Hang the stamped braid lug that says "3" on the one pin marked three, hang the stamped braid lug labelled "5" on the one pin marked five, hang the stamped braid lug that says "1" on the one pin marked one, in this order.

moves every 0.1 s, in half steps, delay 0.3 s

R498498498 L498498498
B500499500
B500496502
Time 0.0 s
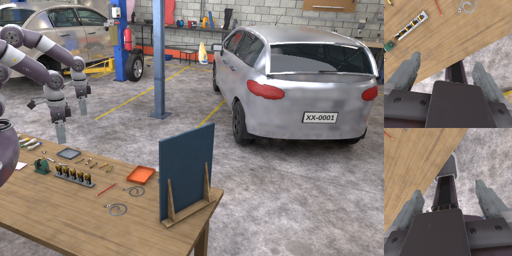C525 R377637524500600499539499408094e330542488 L371641605500600500538500407094e315549581

B501492503
B502487505
B502483506
B502479508
B502475510
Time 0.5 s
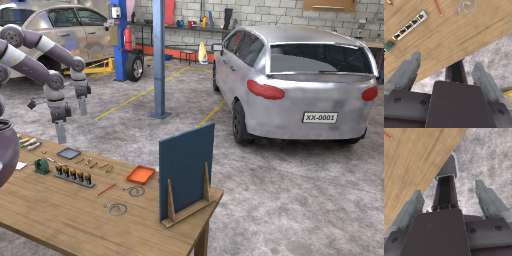C525 R378637523500600499539499408094e331542487 L371641604500600500539500408094e316549579

B503471511
B504467512
B504463514
B504459515
B505456517
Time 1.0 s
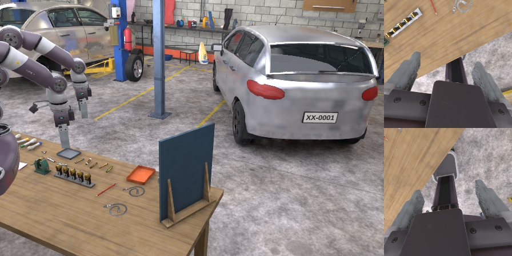C525 R384637514500600499543499410094e338542477 L375641595500600500542500409094e320549570

B506453518
B506449519
B506446520
B506444521
B506441522
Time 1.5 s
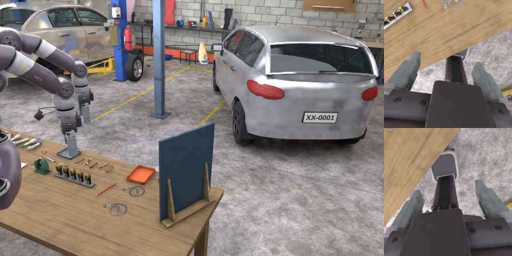C525 R396637500501600499548499412094e352542461 L382641579500600500547500412094e328549552

B507438523
B508437524
B508434525
B508433526
B508431526
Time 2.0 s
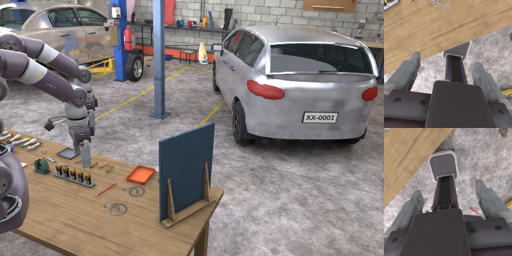C525 R413637481501600499555499417094e372542439 L392641559500600500555500416094e341549528

B508430526
B509428527
B509428527
B509427528
B509427528
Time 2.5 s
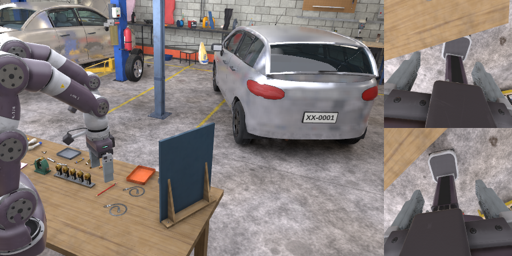C525 R436637461501600499563499423094e399542416 L407641537500600500563500422094e359549501

B509426528
B509427527
B509427527
B508427527
B508428528
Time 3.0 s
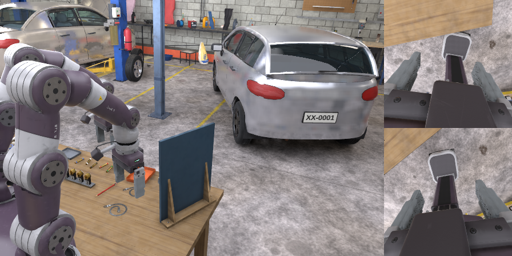C525 R462637442501600499571499430094e430542393 L426641514500600500570500429094e381549474

B509430527
B509431526
B508432525
B508434525
B508436524
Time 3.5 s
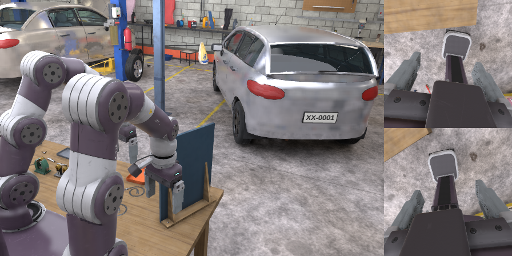C525 R490637427501600500578499437094e462542375 L446641495500600500577500437094e406549450

B507438523
B506441523
B506444522
B506446520
B506449519
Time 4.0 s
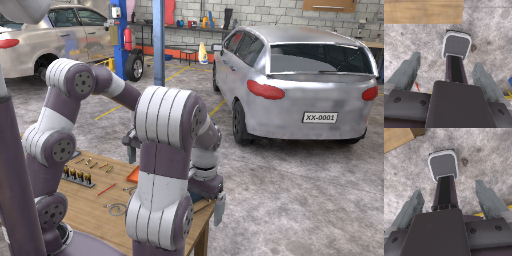C525 R516637415501600500583499445094e494542361 L466641479500600500583500444094e430549430

B506452518
B505456517
B504460515
B504463514
B504466513
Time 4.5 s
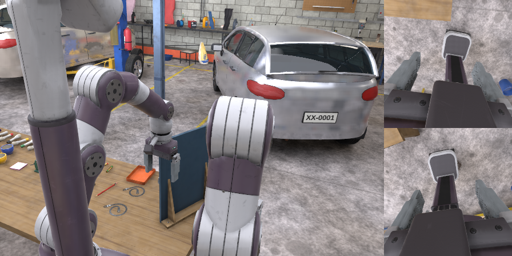C525 R537637408501600500587499451094e520542352 L482641468500600500587500450094e451549416

B503471511
B503475509
B502478508
B502482507
B501487505
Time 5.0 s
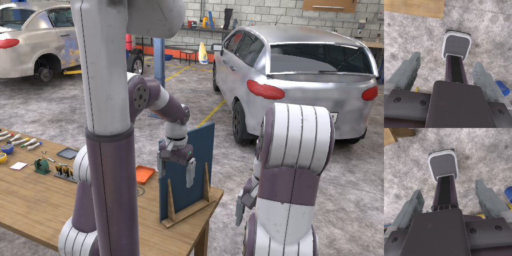C525 R551637404501600500590499455094e537542347 L494641461500600500589500455094e466549408

B501491503
hold
hold
hold
hold
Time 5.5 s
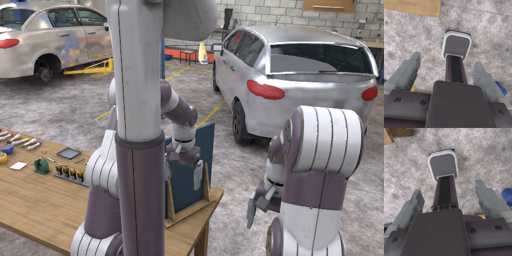C525 R557637403501600500590499457094e546542345 L499641458500600500590500456094e473549404

hold
hold
hold
hold
B503498501
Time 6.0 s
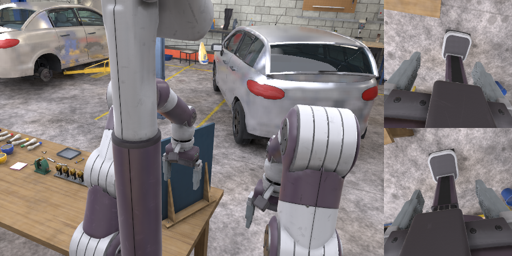C525 R556637403501600500590499457094e546542345 L498641459500600500590500456094e473549404

B506496503
B508495504
B511494505
B515491506
B517489507
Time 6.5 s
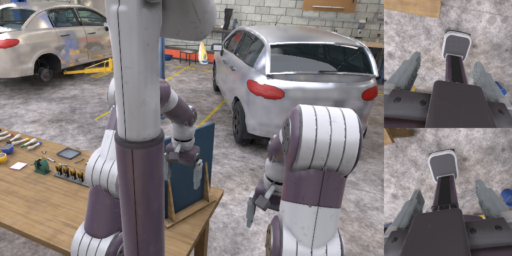C525 R557637404501600500591499458094e547542346 L498641459500600500590500457094e474549405

B520488509
B523487510
B526485512
B528483513
B531481514
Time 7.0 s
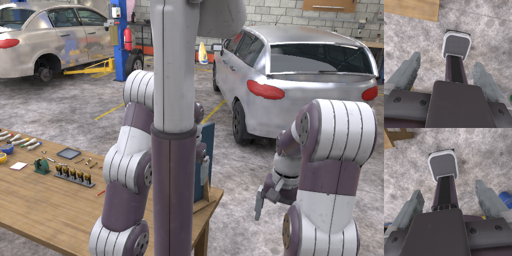C525 R565637413501600500592499461094e557542355 L505641466500600500592500460094e482549411

B533480514
B536478516
B538477517
B541476518
B543475519
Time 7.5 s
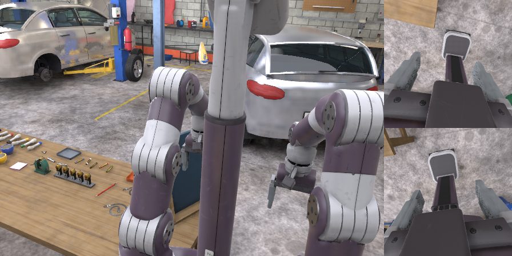C525 R577637426501600500594499465094e569542366 L514641477500600500593500464094e492549419

B545473520
B548472521
B550471522
B552469523
B553468523
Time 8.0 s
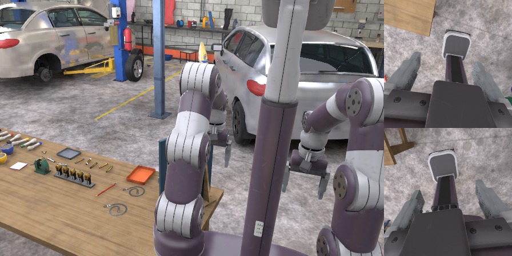C525 R592637447501600500596499472094e589542386 L526641493500600500596500471094e508549434

B555468524
B556467525
B558466526
B560465526
B561465526
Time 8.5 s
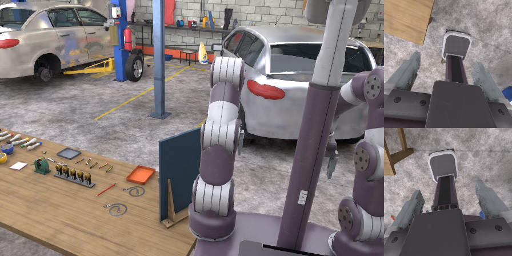C525 R610637475501600500598499480094e611542413 L540641515500600500598500480094e527549454

B561464527
B563463528
B564463528
B565463529
B565462529
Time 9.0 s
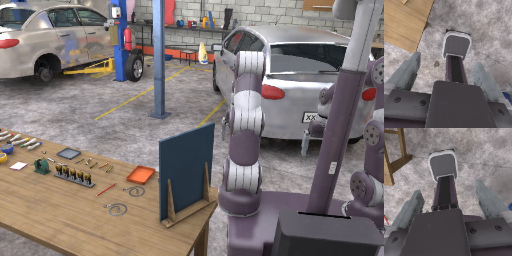C525 R627637508501600500600499490094e634542447 L553641541500600500599500490094e546549478

B566462529
B566462529
B566461529
B567461529
B566462529
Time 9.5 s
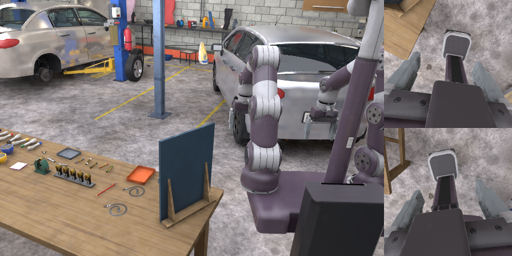C525 R641637546501600500600499501094e655542485 L564641570500600500600500500094e563549507

B566462529
B566462529
B565462529
B565462528
B564463528
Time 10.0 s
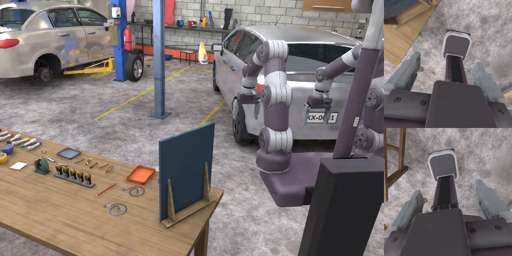C525 R652637589501600500599499513094e674542535 L572641604500600500599500513094e581549545

B563463528
B562464527
B561465527
B560465527
B558466526
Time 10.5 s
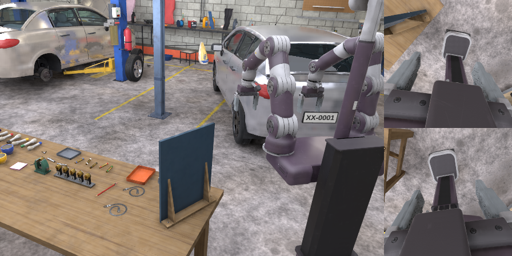C525 R656637625501600500597499523094e683542568 L576641632500600500598500522094e589549570

B557467525
B556467524
B554468523
B552469523
B550471522
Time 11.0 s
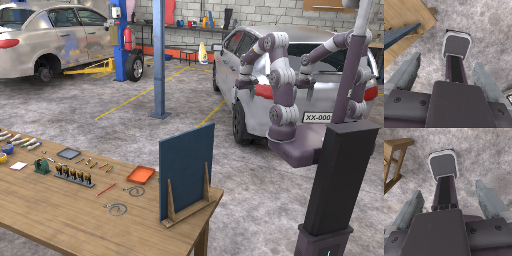C525 R657637664501600500594499533094e691542615 L577641662500600500595500532094e597549606

B547472521
B545473520
B544474519
B542476518
B539477518
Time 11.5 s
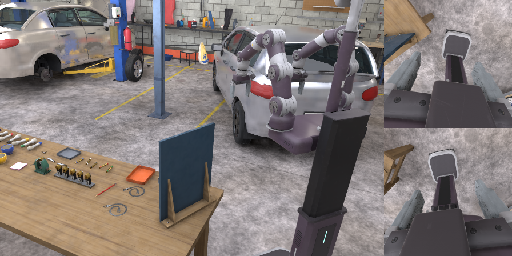C525 R656637694501600500591499541094e693542648 L575641686500600500592500540094e600549631

B536478517
B534480515
B532481514
B529483513
B526484511
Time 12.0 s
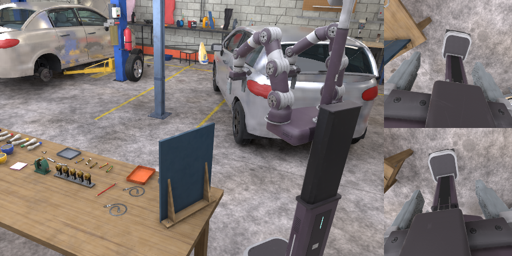C525 R652637718501600500588499547094e692542674 L573641705500600500589500546094e601549651

B523486510
B520487509
B518489508
B515491507
B512493505
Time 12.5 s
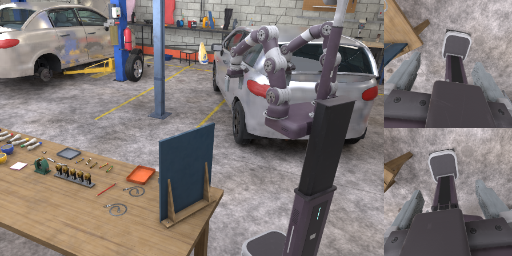C525 R649637733501600500586499550094e691542691 L570641717500600500587500550094e601549664

B509495504
B506496503
hold
hold
hold
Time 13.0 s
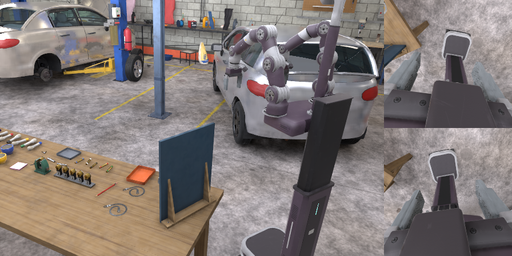C525 R648637740501600500585499552094e691542699 L569641722500600500586500551094e601549670

hold
hold
hold
hold
hold
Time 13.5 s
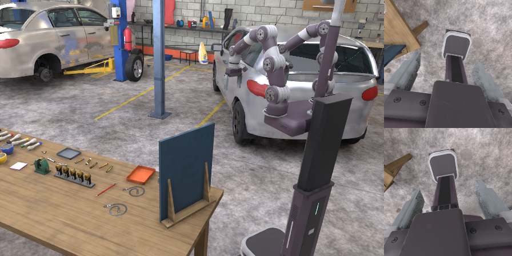C525 R648637740501600501585499552094e690542699 L569641721500600500586500551094e601549670

hold
hold
B501500501
B504499504
B509497509
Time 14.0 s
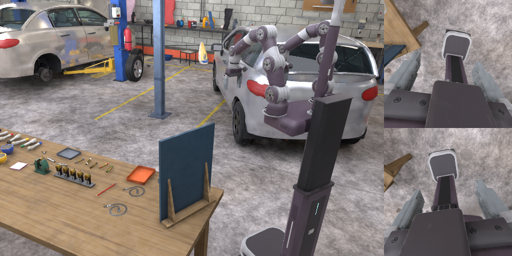C525 R648637740501600500585499552094e690542699 L569641722500600500586500551094e601549670

B514495514
B518494519
B523493524
B527492529
B532490533
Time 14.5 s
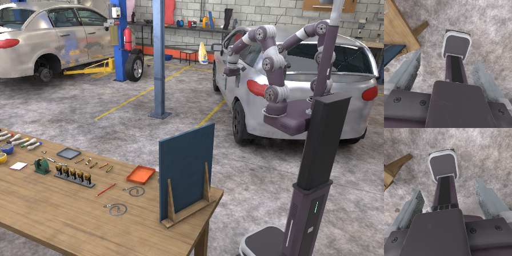C525 R644637743501600501584499555094e688542703 L566641722500600500584500554094e600549672

B536489537
B540488541
B543488545
B547487550
L498500500 B551486553
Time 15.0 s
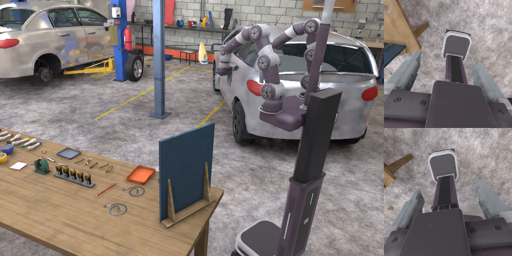C525 R626637758500600501575499566094e675542726 L552641727500600500576500565094e592549682

B554485556
B556484559
B559483561
B561483563
B563483566
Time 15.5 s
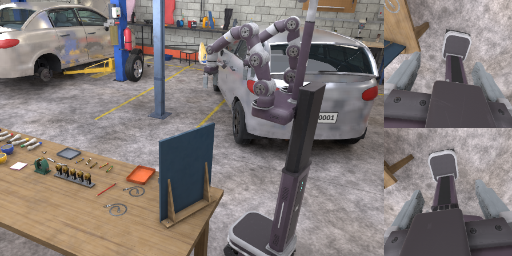C525 R596637776500600501560499580094e651542753 L530641730500600500561500579094e578549694

B565483568
B567482569
B568482570
B568482570
B568482570
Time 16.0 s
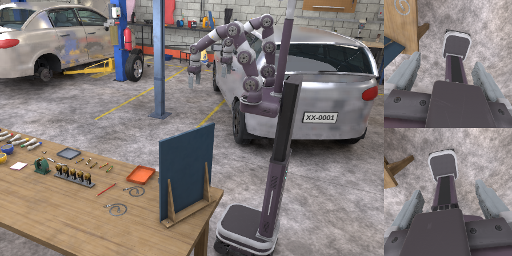C525 R556637788500600501538499592094e614542780 L503641727500600500539500592094e558549704

B568482571
B568482571
B568482570
B567482569
B565482567
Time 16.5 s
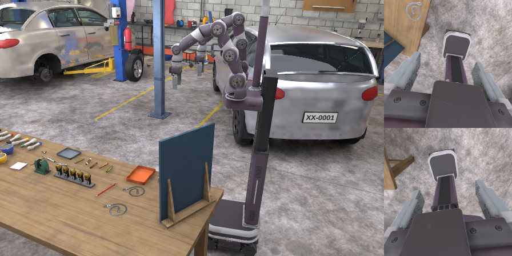C525 R515637790500600501515499599094e578542795 L478641718500600500516500599094e540549709

B563483566
B561484563
B559484561
B557484559
B554485556
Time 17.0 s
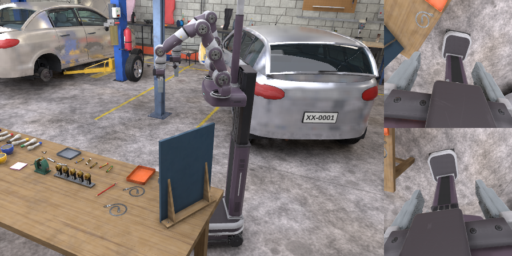C525 R468637780500600501487499599094e523542802 L453641701500600500488500599094e513549709

B550486552
B547486549
B544487546
B540488542
B535490537
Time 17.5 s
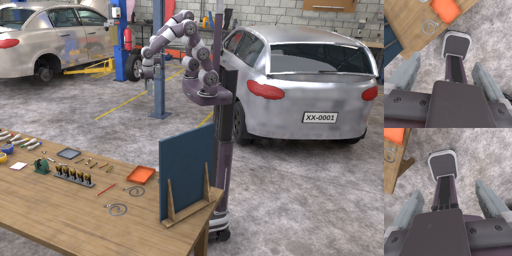C525 R439637766500600501469499595094e493542799 L439641685500600500470500595094e498549705

B531491533
B527492528
B523493524
B519494519
B514495514
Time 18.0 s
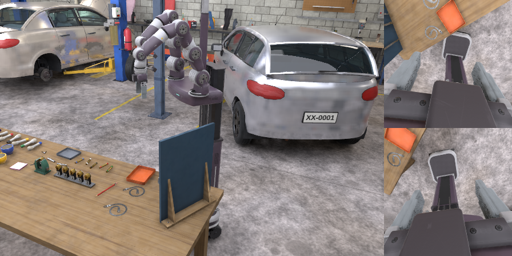C525 R420637752500600501455499589094e466542792 L431641672500600500456500590094e486549700

B509497510
hold
hold
hold
hold
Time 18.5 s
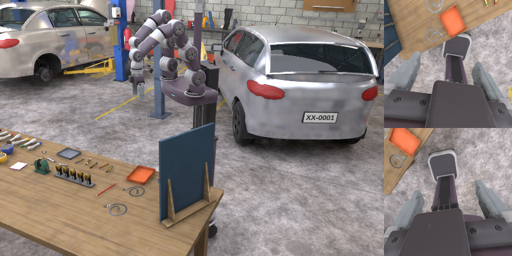C525 R412637745500600501450499587094e455542787 L428641666500600500451500587094e481549697

hold
hold
hold
L492502502501500504500
L476510503502498510500
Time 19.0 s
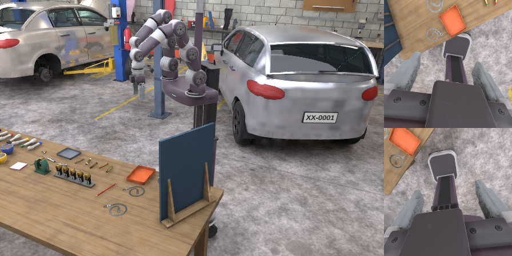C525 R413637745500600501450499587094e455542787 L429641666500600500451500587094e481549696

L455520501502496520500
L430528498502492528500
L408534490501486536500
L394538479501482543500
L390540462496474548500
